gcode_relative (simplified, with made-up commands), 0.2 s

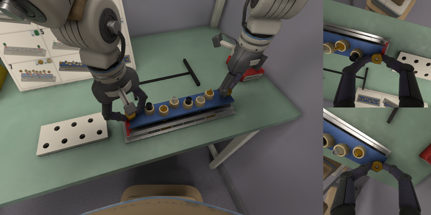R 396 -190 945, 0 0 -100, 71 -71 0, 21, tips 0 -19 145, 0 18 145. L 314 83 945, 4 -6 -100, -54 84 -7, 21, tips 0 18 145, 0 -19 146. Base. Head 0 55. Camera 100 0 1281, 57 0 -82, 0 -100 0

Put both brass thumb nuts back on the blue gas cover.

T1 G91 G1 X0.0 Y0.0 Z0.0 A0.0 B0.0 C-24.9 S5.4
T2 G91 G1 X-0.1 Y0.3 Z-0.1 A0.1 B0.1 C-24.7 S6.3
